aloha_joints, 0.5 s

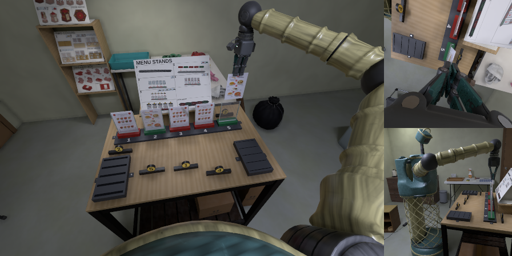R joints 113 61 79 87 100 100 -55, 772 -487 325, -1 0 -100, 99 -16 -1, 1. Torso joints 687. Base. Head -19 44. Camera 129 -27 674, 68 -23 -69, -32 -95 0
[1.970, 1.070, 1.376, 1.526, 1.753, 1.743, -0.953, 0.01, 0.687, 0.000, 0.000, 0.000, -0.330, 0.767]

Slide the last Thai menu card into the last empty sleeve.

[1.959, 1.069, 1.369, 1.524, 1.744, 1.723, -0.957, 0.00, 0.687, 0.000, 0.000, 0.000, -0.330, 0.767]
